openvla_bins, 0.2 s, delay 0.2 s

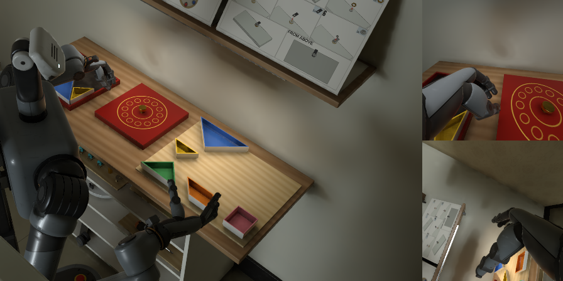R -43 127 1293, 13 -77 62, 91 35 24, 96, tips 17 -13 122, 29 106 123, 6 107 125, -18 107 121. L -391 -218 2036, 42 75 51, -16 61 -77, 20, tips 16 -28 123, 25 -65 125, 6 -65 125, -13 -40 67. Base. Camera 1399, 12 -71 -69

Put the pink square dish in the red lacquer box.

128 128 128 128 128 128 255 128 128 128 128 128 128 128 128 128 128 128 128 163 148 112 127 133 134 54 128 128 128 128 128 128 128 128 128 128 128 128 128 128 128
